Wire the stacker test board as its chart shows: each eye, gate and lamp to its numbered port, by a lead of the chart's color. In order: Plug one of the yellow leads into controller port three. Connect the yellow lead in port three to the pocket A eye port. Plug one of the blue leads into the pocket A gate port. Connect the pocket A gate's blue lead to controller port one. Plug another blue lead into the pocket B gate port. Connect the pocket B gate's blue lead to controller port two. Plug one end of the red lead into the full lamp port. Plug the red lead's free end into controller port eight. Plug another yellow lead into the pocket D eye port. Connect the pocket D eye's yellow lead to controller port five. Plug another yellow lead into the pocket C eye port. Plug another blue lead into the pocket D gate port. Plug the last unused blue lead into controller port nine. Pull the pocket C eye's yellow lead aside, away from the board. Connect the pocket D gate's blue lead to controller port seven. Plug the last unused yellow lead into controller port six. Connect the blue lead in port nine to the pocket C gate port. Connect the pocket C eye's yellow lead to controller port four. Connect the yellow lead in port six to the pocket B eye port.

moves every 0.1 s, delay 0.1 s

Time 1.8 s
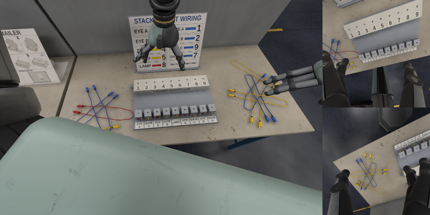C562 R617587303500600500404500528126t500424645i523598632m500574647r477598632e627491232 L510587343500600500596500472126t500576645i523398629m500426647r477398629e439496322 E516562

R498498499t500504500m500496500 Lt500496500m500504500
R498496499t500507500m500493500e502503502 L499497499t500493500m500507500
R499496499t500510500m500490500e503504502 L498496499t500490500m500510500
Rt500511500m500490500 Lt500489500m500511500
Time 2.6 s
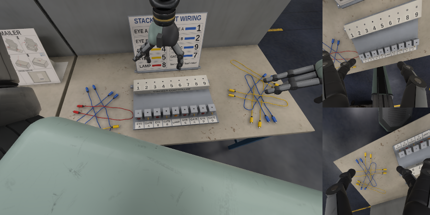C562 R617586303500600500404500528098t500440646i523603629m500555647r477603629e628492232 L510586343500600500596500472098t500560646i523398629m500445647r477398629e439496322 E516562

R498498498t500506500m500489500 Lt500494499m500511500
Rt500507500m500489500 L498499498t500493499m500511500
R498498498t500508500m500489500 Lt500492499m500511500
Rt500509500m500488500 L498499498t500491500m500512500
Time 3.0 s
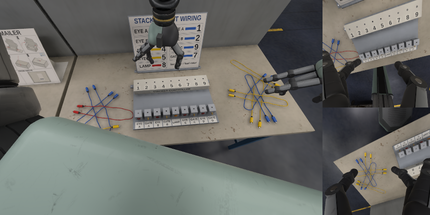C562 R616586303500600500404500528076t500447645i523603629m500541646r477603629e628491232 L510586342500600500596500472076t500552645i523398629m500459647r477398629e438496322 E516562

Rt500509500m500488500 Lt500491500m500512500
Rt500509500m500488500 Lt500491500m500512500
Rt500509500m500488500 Lt500491500m500512500
Rt500509500m500489500 Lt500491500m500511500
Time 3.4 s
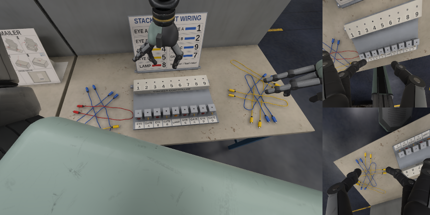C562 R616586303500600500404500528053t500457645i523603629m500527647r477603629e628491232 L509586342500600500596500472053t500543645i523398629m500472647r477398629e438496322 E516562

R498496499t500509500m500495500e500497503 L498496499t500490500m500506500e501498501
R498490499t500511500m500495500e500491503 L498490499t500489500m500505500e501492501
R499484499t500512500e500484503 L499484499t500488500e501484501
R499478499t500512499m500498500e499479502 L499478499t500488500e502480500
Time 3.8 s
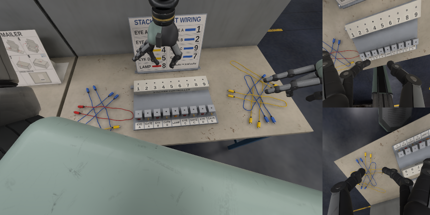C562 R616585303500600500404500528038t500466645i523603629m500521647r477603629e628492232 L509586342500600500596500472037t500534645i523398629m500479647r477398629e438497322 E516562

R499472499t500507499m500498499e497477501 L499473499t500496499m500503499e501477499
R499475498t500511497i500497502m500483494r500497502e498478502 L499475499t500489497i500502501m500517494r500502501e501479499
R499479499t500520492i500494505m500468484r500494505e499480503 L499479499t500481493i500505504m500530485r500505504e501480501
R499479499t500501500i500501499m500503501r500501499e499479503 L499479499t500498500i500499499m500496501r500499499e501480501
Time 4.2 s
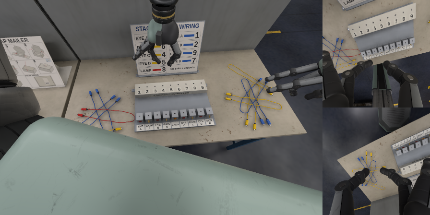C562 R616584303500600500404500528018t500477644i523601630m500512644r477601630e627492231 L509584342500600500596500472018t500524644i523399631m500488644r477399631e438496321 E516562

R499479500t500498502m500512505e500479503 L499480499t500502501m500489504e501480501
R498479499t500495503m500520508e500480503 L499480499t500505503m500481508e501480501
R498479499t500498502m500510503e500480503 L498479499e501480501
R499478499e499479503 L498478499e501480501
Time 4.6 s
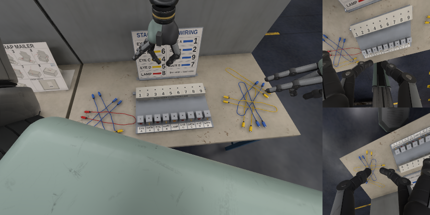C562 R616584303500600500404500528020t500479644i523602629m500517646r477602629e627492231 L509585342500600500596500472020t500521644i523398629m500484646r477398629e438496321 E516562

R499481499e500480503 L499481499m500498500e501481502
R499488498e502484504 L499488499e502485503
R499495499
hold
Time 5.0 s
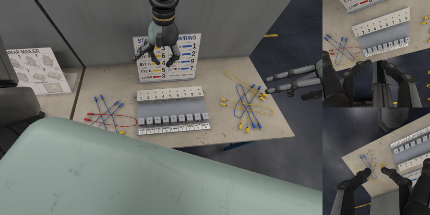C562 R616586303500600500404500528023t500479645i523603629m500519646r477603629e628492232 L509587342500600500596500472023t500521645i523397629m500481646r477397629e438496322 E516562

hold
hold
R498498498
B500501502
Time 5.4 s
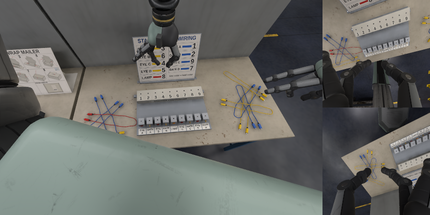C562 R616586303500600500404500528023t500479645i523603629m500519646r477603629e628492232 L509586342500600500596500472023t500521645i523397629m500481646r477397629e438496322 E516562

B501504512
B502508528
B502513545
B503517557
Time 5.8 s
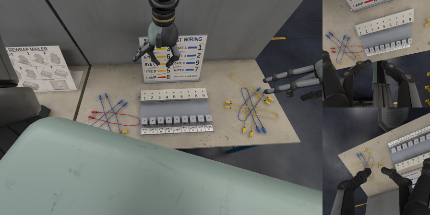C562 R616586304500600500404500528023t500479645i523603629m500519646r477603629e627492230 L509586343500600500596500472023t500521645i523397629m500481646r477397629e439496324 E516562

B503519563
B503519565
B503517558
B503515550
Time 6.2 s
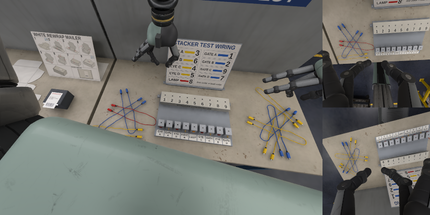C562 R616586303501600500404501528023t500479645i523603629m500519646r477603629e630491227 L509587342501600500596499472023t500521645i523397629m500481646r477397629e442496322 E516562

B502510535
B501505518
hold
hold
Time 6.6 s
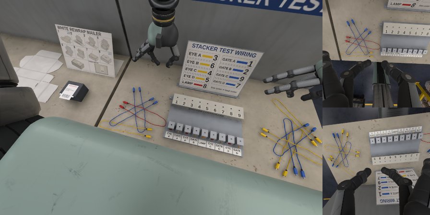C562 R617585303501600500404501528023t500479645i523603629m500519646r477603629e629491231 L510586342501600500596499472023t500521645i523397629m500481646r477397629e439496321 E516562

hold
hold
hold
hold
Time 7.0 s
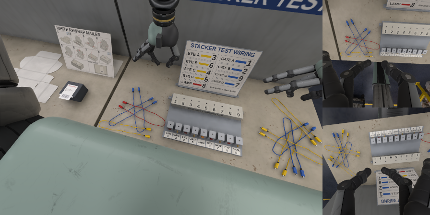C562 R616586303500600500404500528023t500479645i523603629m500519646r477603629e627492232 L509586342500600500596500472023t500521645i523397629m500481646r477397629e438496322 E516562

hold
hold
hold
hold
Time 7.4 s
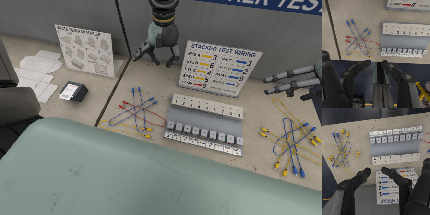C562 R616586303500600500404500528023t500479645i523603629m500519646r477603629e628492232 L509586342500600500596500472023t500521645i523397629m500481646r477397629e438496322 E516562

E489488
E468465
E447441
E440432
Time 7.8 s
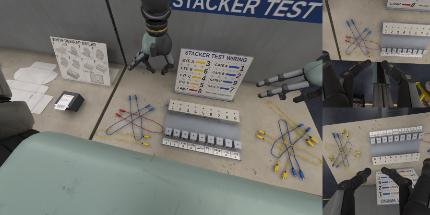C558 R611587310500600500402500521023t500479645i523603629m500519646r477603629e628493239 L502588341500600500598500479023t500521645i523397629m500481646r477397629e432497316 E511558

E452446
hold
hold
hold
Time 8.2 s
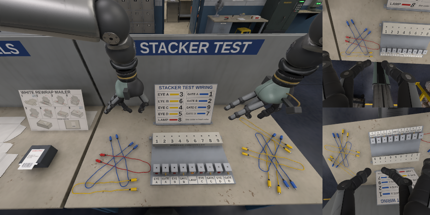C545 R594591326500600500400500501023t500479645i523603629m500519646r477603629e624497261 L480592335500600500600500499023t500521645i523397629m500481646r477397629e417501297 E500545

hold
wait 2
L500503499499496499500
L501507499498491497500
L501512499498487496500
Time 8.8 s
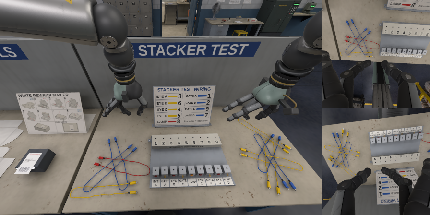C545 R594591327500600500400500500023t500479645i523603629m500519646r477603629e624497261 L480592335501600500600499502023t500521645i523397629m500481646r477397629e417501297 E500545

L501515499497484496500
L501516498497482495500
L502516497497482495500
L502515497496482496500
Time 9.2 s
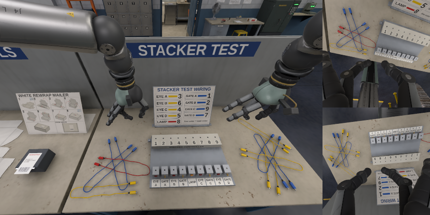C545 R594591327500600500400500500023t500479645i523603629m500519646r477603629e624497261 L481598335507600496597494525023t500521645i523397629m500481646r477397629e413508300 E500545

L502516497495482496500
L502516497495482496500
L502515497496482496500
L502515497495482496500
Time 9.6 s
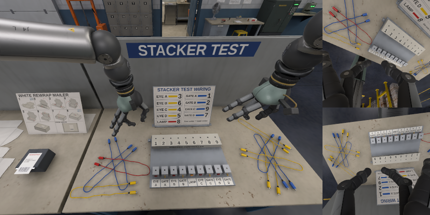C545 R594591327500600500400500500023t500479645i523603629m500519646r477603629e624497261 L483606335516598492584491553023t500521645i523397629m500481646r477397629e407517303 E500545

L502515497495482497500
L501514497495483497500e494513503
L501514496494483497500
L501514495494483497500
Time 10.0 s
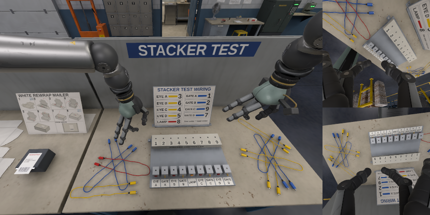C545 R594591327500600500400500500023t500479645i523603629m500519646r477603629e624497261 L484613334523597489567492574023t500521645i523397629m500481646r477397629e404524304 E500545

L502514495494482497500
L501514496494483498500
L501514496493483498500
L501513495493483498500
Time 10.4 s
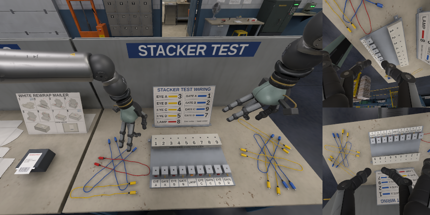C545 R594591327500600500400500500023t500479645i523603629m500519646r477603629e624497261 L485620332530595487544499590023t500521645i523397629m500481646r477397629e400532305 E500545

L500512495494483498500
L500513495493483498500
L500513495493483498500
L501512494493483498500
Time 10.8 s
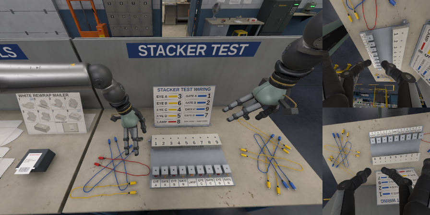C545 R594591327500600500400500500023t500479645i523603629m500519646r477603629e624497261 L486625331535592485523507597023t500521645i523397629m500481646r477397629e397537304 E500545

L500512494492483499500
L500512495492483499500e494511498
L500512495492483499500
L499512494492483499500
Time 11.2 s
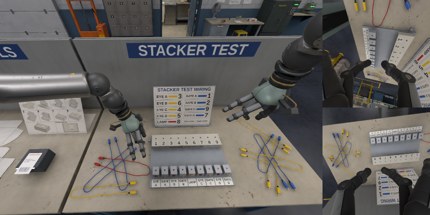C545 R594591327500600500400500500023t500479645i523603629m500519646r477603629e624497261 L486631329542590484494520598023t500521645i523397629m500481646r477397629e394544303 E500545

L499511494492484499500
L499512494492484499500
L499512494491483499500
L499511494491483499500
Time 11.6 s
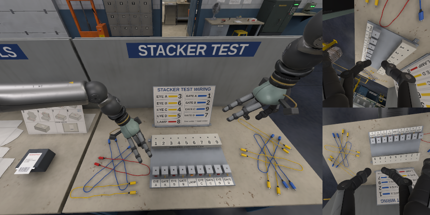C545 R594591327500600500400500500023t500479645i523603629m500519646r477603629e624497261 L486636327547587484471532590023t500521645i523397629m500481646r477397629e390550301 E500545

L499511494491483499500
L499511494491484499500
L498511493491484500500
L497511493491484500500e495507494
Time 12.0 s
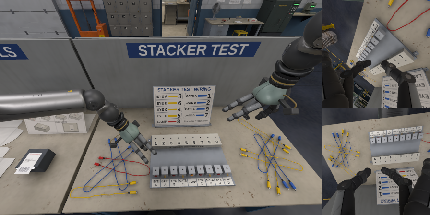C545 R594591327500600500400500500023t500479645i523603629m500519646r477603629e624497261 L486641325551584484452543577023t500521645i523397629m500481646r477397629e388555299 E500545

L498511493491484500500e495509496
L498510494491484500500e495512495
L498509494492485499500e495510495
L499505496495491499500
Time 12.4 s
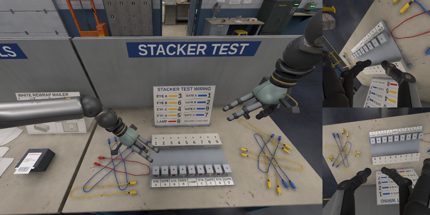C545 R594590327500600500400500500023t500479645i523603629m500519646r477603629e624497261 L485646323555583486436552556023t500521645i523397629m500481646r477397629e385559296 E500545

L499502497498497500500
hold
hold
hold
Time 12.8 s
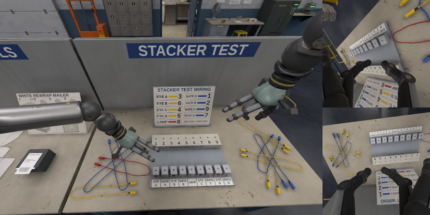C545 R594591327500600500400500500023t500479645i523603629m500519646r477603629e624497261 L485648322556582486432555548023t500521645i523397629m500481646r477397629e384561295 E500545

hold
L498504496496493500500
L497509494492487500500
L497510493490485500500
L497510493490484500500
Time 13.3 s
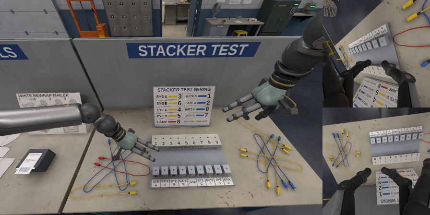C545 R594591327500600500400500500023t500479645i523603629m500519646r477603629e624497261 L484650321557581487428558538023t500521645i523397629m500481646r477397629e383562293 E500545

L496510493490484500500
L496509492490484500500
L496507493490484500500
L496506493490484500500
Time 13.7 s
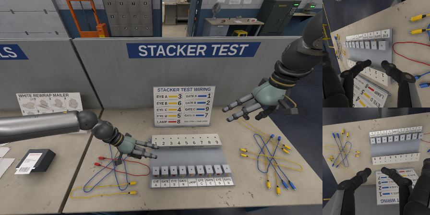C545 R594591327500600500400500500023t500479645i523603629m500519646r477603629e624497261 L483655318560579489421561506023t500521645i523397629m500481646r477397629e380567289 E500545

L496504492490484500500
L496502491490484501500
L495501491490485501500
L495499492490485500500
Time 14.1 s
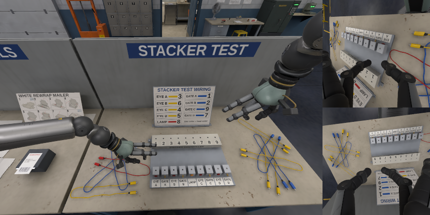C545 R594591327500600500400500500023t500479645i523603629m500519646r477603629e624497261 L481657315562578492423559478023t500521645i523397629m500481646r477397629e377569284 E500545

L495499492489484500500
L495500492490485500500e494499492
L494500492490485500500
L494499491489484500500
